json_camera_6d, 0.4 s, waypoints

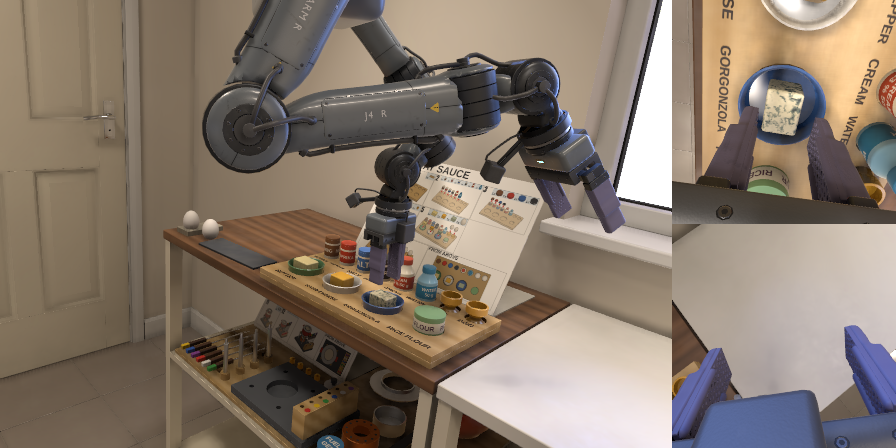R 355 -15 742, 54 78 32, 26 20 -94, 94. L 95 98 1006, -8 96 27, 72 -13 68, 41. Base. Camera 453, 9 -96 -27
{"right": {"position": [0.355, -0.015, 0.742], "rotation": [0.803, -0.589, 0.094, 0.261, 0.205, -0.943], "gripper": 0.094}, "left": {"position": [0.095, 0.098, 1.006], "rotation": [-0.692, -0.248, 0.678, 0.717, -0.132, 0.684], "gripper": 0.041}, "base": [0.000, 0.000, 0.000]}

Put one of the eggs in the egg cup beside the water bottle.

{"right": {"position": [0.355, -0.015, 0.742], "rotation": [0.803, -0.588, 0.094, 0.261, 0.205, -0.943], "gripper": 0.094}, "left": {"position": [0.071, 0.060, 1.055], "rotation": [-0.689, -0.254, 0.679, 0.720, -0.129, 0.682], "gripper": 0.061}, "base": [0.000, 0.000, 0.000]}
